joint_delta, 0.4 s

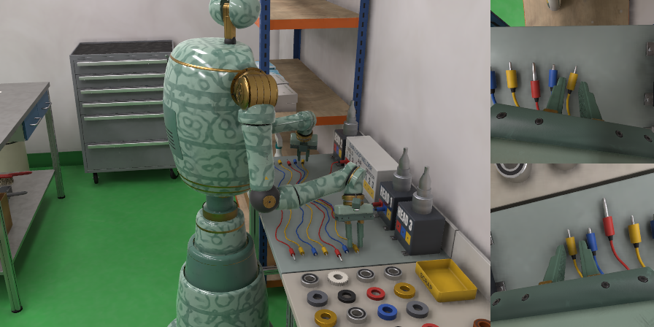R joints 0 9 4 105 36 -133 143, 325 -382 21, -9 -37 -92, -98 19 2, 22. L joints 18 13 -18 90 35 -119 119, 458 289 29, 15 34 -93, 90 -44 -1, 22. Torso joints 393. Base. Camera -472 -1634 908, 30 87 -39, 94 -33 0

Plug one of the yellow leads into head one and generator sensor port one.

R499508494486495522496500 L500516480473489553475500 B500500500
